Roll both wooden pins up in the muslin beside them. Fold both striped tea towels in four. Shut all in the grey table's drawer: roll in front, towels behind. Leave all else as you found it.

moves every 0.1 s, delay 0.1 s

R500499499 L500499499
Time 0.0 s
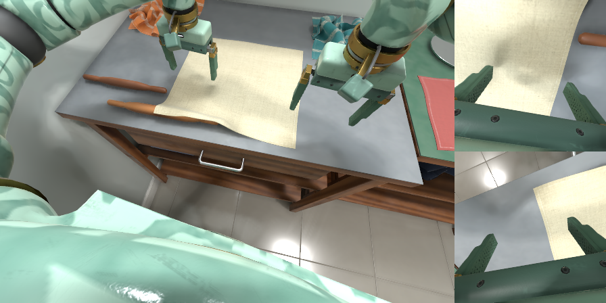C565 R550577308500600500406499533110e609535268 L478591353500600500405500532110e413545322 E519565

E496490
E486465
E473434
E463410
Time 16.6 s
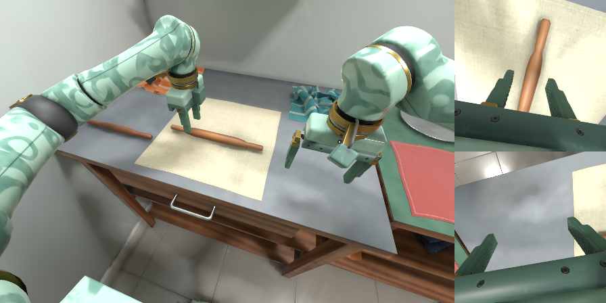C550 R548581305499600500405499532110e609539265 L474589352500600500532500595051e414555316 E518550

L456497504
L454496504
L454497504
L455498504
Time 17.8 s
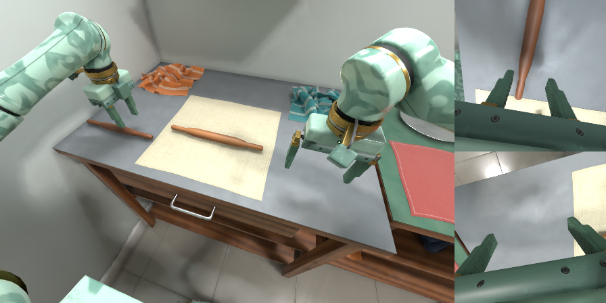C550 R549581305499600500405499532110e609539266 L424590357500600500532500595051e387554298 E518550

L479505502
L486504501
L493502500
hold
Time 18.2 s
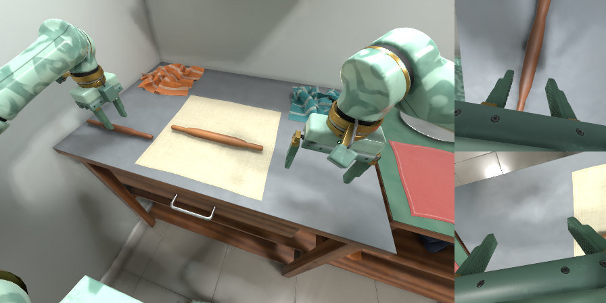C550 R549581305499600500405499532110e609539266 L415593358500600500532500595051e384554295 E518550

hold
L500504500
L500509500
L500515499
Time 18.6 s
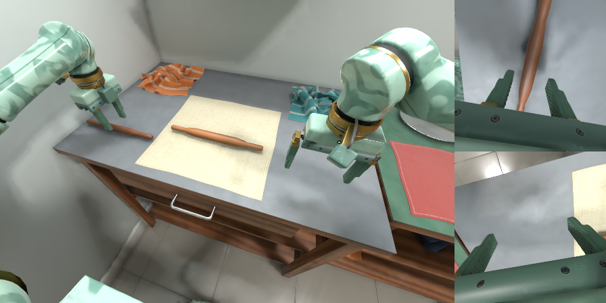C550 R549581305500600500405499532110e609539266 L414594358500600500532500595051e384554294 E518550

L499517499
L499516499
L500512500
L500506500
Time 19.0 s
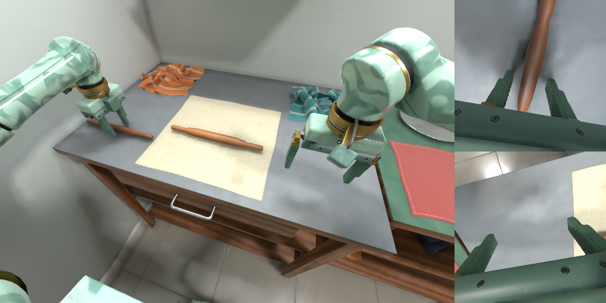C550 R549581305500600500405499532110e609539265 L414601358500600500532500595051e384557293 E518550

hold
hold
hold
L500499499500499500460
L500500499500499500460
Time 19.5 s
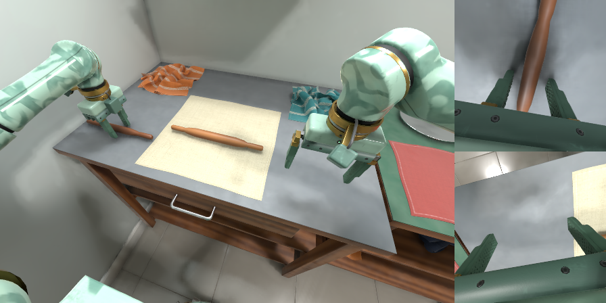C550 R549581305500600500405499532110e609539266 L414602358500600500532500595051e384558293 E518550

L500500500500500500460
L500500500500500500477
hold
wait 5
L501497499
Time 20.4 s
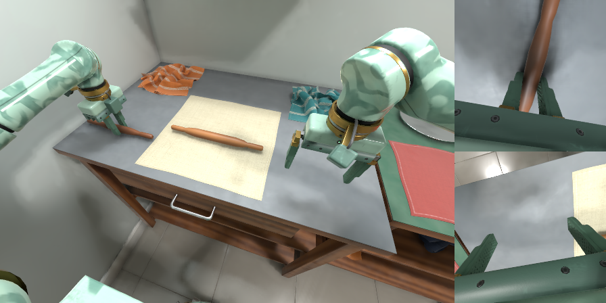C550 R549581305500600500405499532110e609539266 L414602358500600500531500595024e384558293 E518550

L502493498
L504489498
L506487497
L507486497
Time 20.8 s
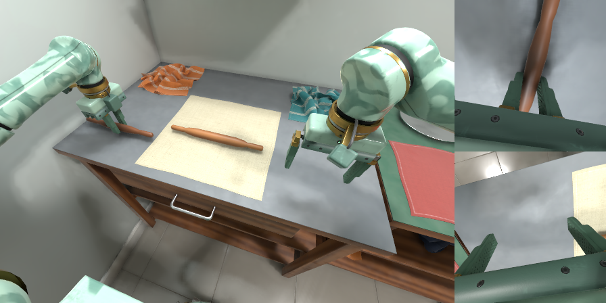C550 R549581305500600500405499532110e609539266 L415599358500600500531500595024e384557293 E518550

L508488497
L512491496
L517494494
L524494492
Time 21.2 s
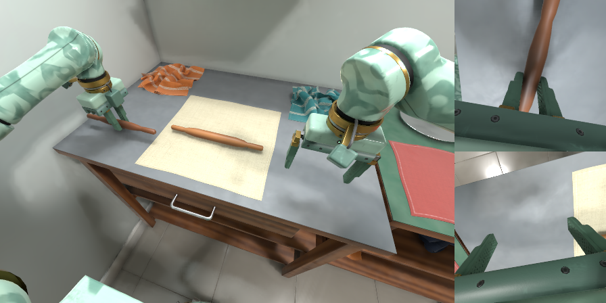C550 R549581305500600500405499532110e609539266 L420595356500600500531500595024e384555295 E518550

L531495490
L536495489e512505511
L540496488
L543496488
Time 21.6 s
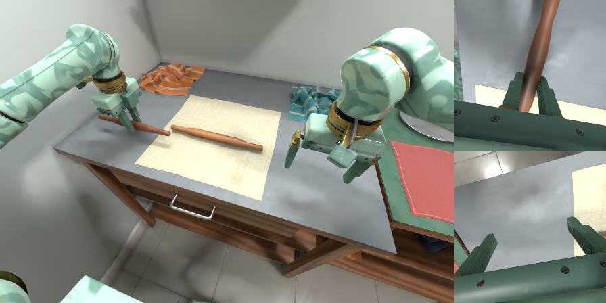C550 R549581305500600500405499532110e609539266 L433593352500600500531500595024e387556298 E518550

L544497488500501500500
L542498488
L541498488
L541499488
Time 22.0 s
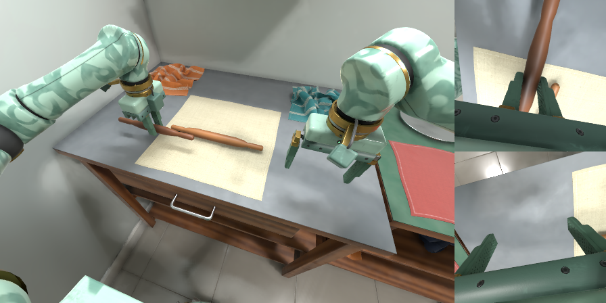C550 R549581305500600500405499532110e609539266 L451592348500600500531500595024e395556304 E518550

L543501487
L545502487e529506516
L546503487
L544505488
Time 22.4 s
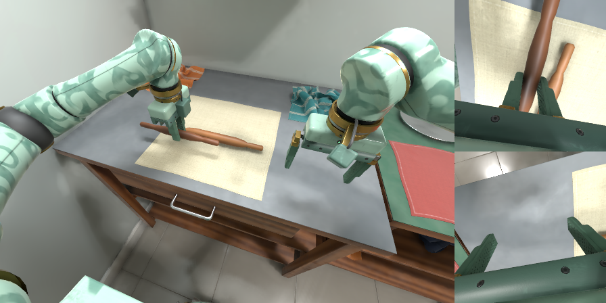C550 R549581305500600500405500532110e609539266 L469593342500600500532500595024e405557311 E518550

L540505489
L532505491
L522505494
L513506496
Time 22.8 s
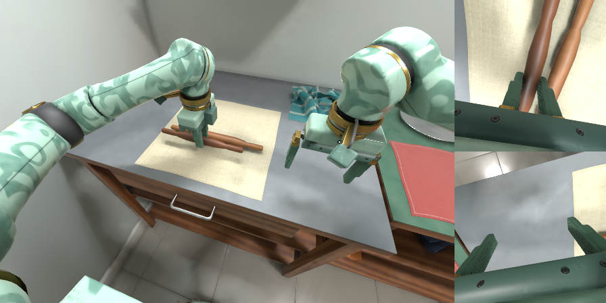C550 R548581305500600500405499532110e609539266 L484595338500600500532500595024e417558316 E518550

L507506498
L504507499
L503507499
L502507499e504510498
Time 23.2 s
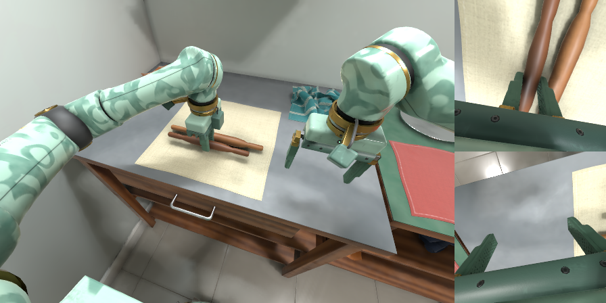C550 R548581305500600500405499532110e609539266 L488598338500600500532500595024e421561316 E518550

L502507499
L501505500
L501503500
hold
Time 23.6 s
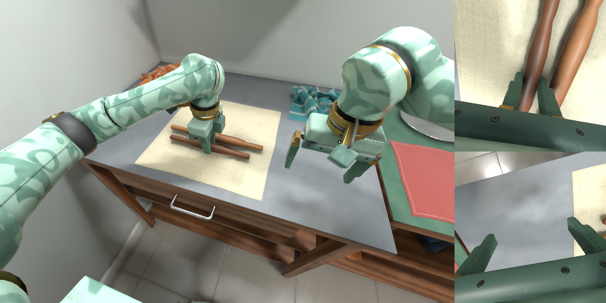C550 R548581305499600500405499532110e609539265 L488601338500600500532500595024e422564315 E518550

hold
hold
L499499499500500500510
L499499499500500500507
hold
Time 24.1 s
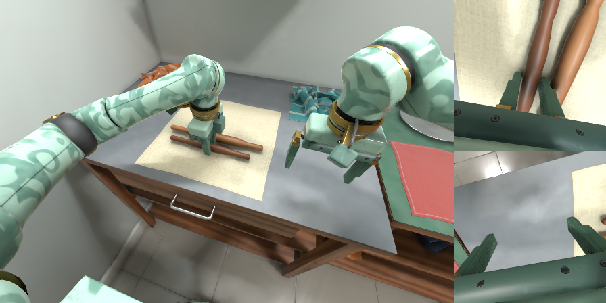C550 R548581305500600500405499532110e609539265 L488601338500600500532500595034e422564315 E518550

hold
L500500499
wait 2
L500499499
hold
R500499499500500500460
R499500499500501500460 L500497500
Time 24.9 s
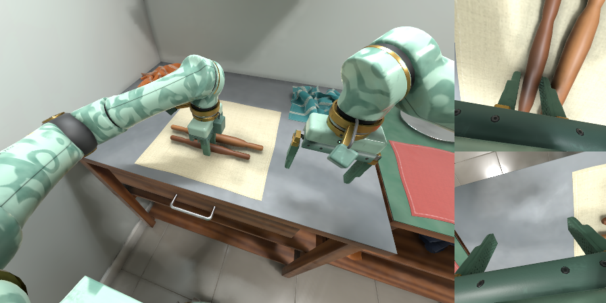C550 R548581305500600500405499532108e609539265 L488601337500600500532500595031e422564315 E518550

R497500500500503500460 L500494500
R495500500500506500466 L500489499
R493500500500508500500 L499486499
R492501500500510500500 L499485499
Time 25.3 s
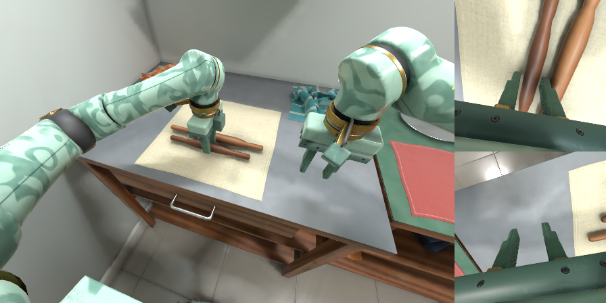C550 R547581305499600500407499537036e608540266 L488598337500600500532500595031e422562316 E518550

R490502501500512500500 L500486500
R488502502500514500500 L500488500
R487502502500516500500 L499491499
R486502501500517500500 L497494499
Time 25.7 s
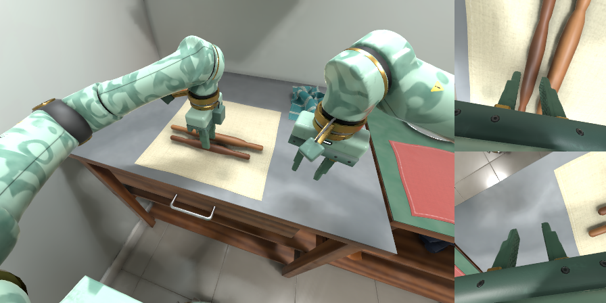C550 R543582306499600500416500553036e605541269 L488593337500600500532500595031e421558317 E518550

R485502501500517499500 L496497498
R484502501500517500500 L492498497
R484503501501518500500 L489498495
R485503501501518500500 L485498494
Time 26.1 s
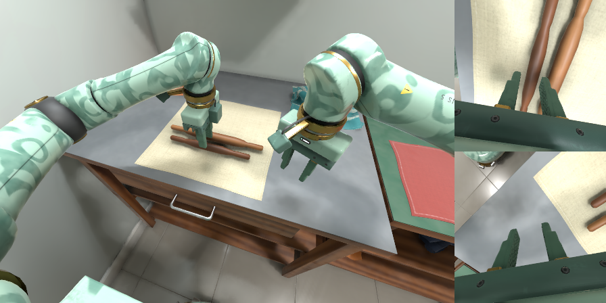C550 R536583306500600500432500573036e600543272 L486592337500600500532500595031e420556317 E518550

R485503501500517500500 L483498494
R486503501500516500500e488502506 L480499493
R486504501500515500500e489499506 L479499492
R486504501501515500500e490498506 L479499492
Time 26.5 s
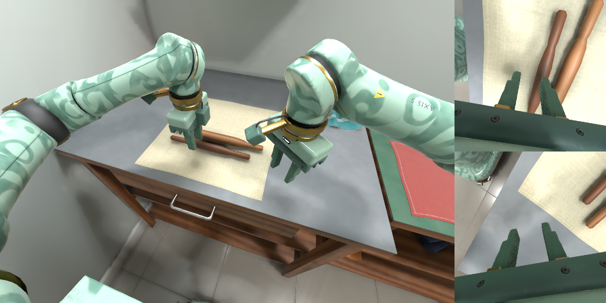C550 R530585307500600500452500587036e595546275 L479592334501600500532500595031e413556315 E518550

R486504501500515500500 L479499492
R485505501500515500500 L480499492
R483507500500516500500 L481499492500499500500
R482508500501517500500e486504505 L483500493
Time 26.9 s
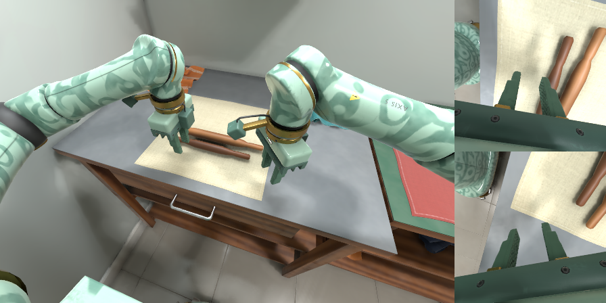C550 R524587308500600500472500596036e590546277 L470591331501600500532500595031e404555311 E518550

R482509500501518500500e486503505 L485500494e487501491
R483509500500517500500e486503505 L487501494e490502492
R483510501500516500500e485504505 L488502494e490502492
R483509501500516500500e486505504 L489504494
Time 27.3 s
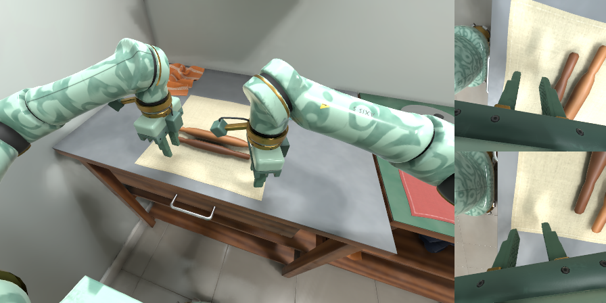C550 R517591308500600500497500600036e584548280 L464592329501600500531500595031e398555307 E518550

R483509500501516500500e486504503 L488505494
R485508500501514500500e488503503 L489507494
R486507500500513500500e489503503 L490507494
R488507500500511500500 L492508494
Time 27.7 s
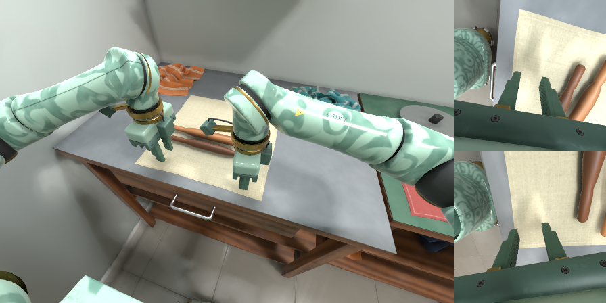C550 R510595308501600500519500598036e578549281 L459594326501600500531500595031e393556303 E518550

R491506500501509500500 L493507496
R494504499501506501500 L494505497
R496502500500504501500 L496503497
hold
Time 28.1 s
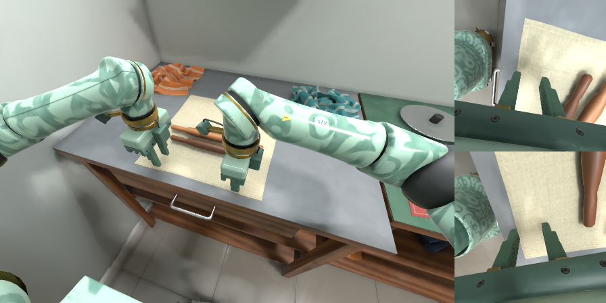C550 R507597308500600500530500595036e574551282 L457597325501600500531500595031e390557300 E518550

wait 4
R499499499
hold
hold
hold
R500502500 L500503501500500500506
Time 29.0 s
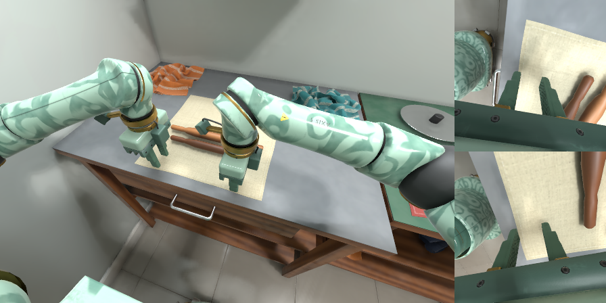C550 R506597308500600500531500595036e574552282 L456597325501600500531500595031e390557300 E518550

R501505501 L501506502
R501508501 L501508502
R501508501 L501508502
R500506500 L500506501
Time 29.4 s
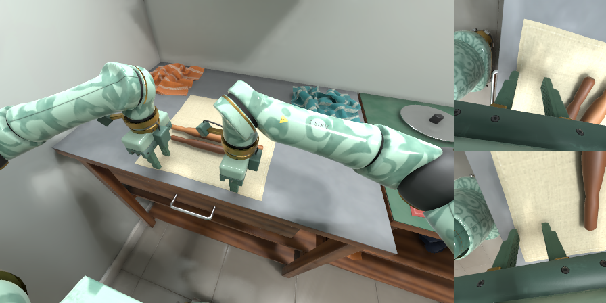C550 R506599309500600500531500595036e574553282 L457599325501600500531500595037e390558299 E518550

R500504500 L500504500
R500503500 L500502499
L500502499
R500503499 L500502500
